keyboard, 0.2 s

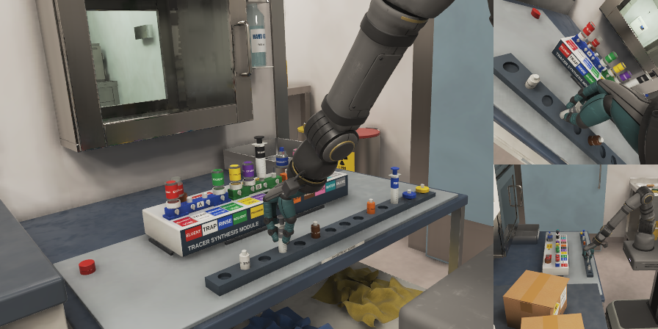R 40 310 703, -1 100 0, -61 0 79, 6, tips 13 28 104, 20 46 105, 5 48 106. Base. Camera 1145, -2 25 97, 100 7 0

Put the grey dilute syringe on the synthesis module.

> r4 x6
